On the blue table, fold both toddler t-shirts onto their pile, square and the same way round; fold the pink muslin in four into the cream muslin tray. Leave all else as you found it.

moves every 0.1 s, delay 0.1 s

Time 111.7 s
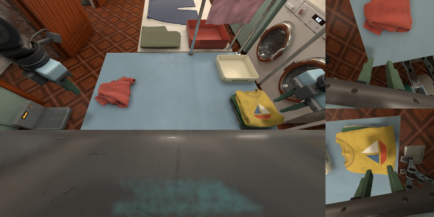C563 R611590299498600509519509402032e648538227 L419582310500600500591500458028e363529258 E500563

R497495505499492500503 L501500505500508501500
R495491507499487499500 L503500508499513501500
R494490509499483499500 L504500509499516502500
R493490509499482499500 L504500510499518502500
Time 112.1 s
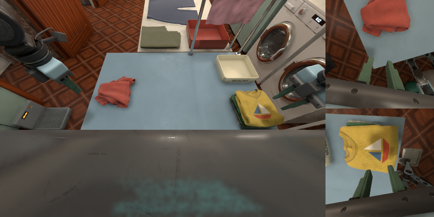C563 R609587302498600507532508406035e647538230 L419582312499600500584500446028e364528260 E500563

R492490509499482499500 L504500510499518502500
R492489508499482499500 L505500510499519502500
R492490508498481499503 L506500510500519502500
R491491508498481499500 L507500510500518501500
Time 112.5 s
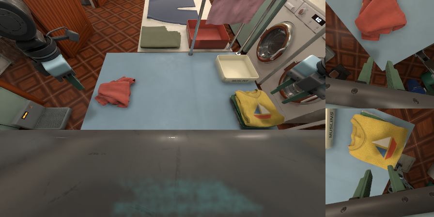C563 R605582306498600504560505420038e646539239 L422582317496600499563502422028e367528266 E500563

R491492509499482499500 L507501510499518501500e508495512
R491493508499482499500 L507501510499518502500
R491493508498482499500e496497517 L508500510499518502500
R491494508498482499500 L508500510499518502500
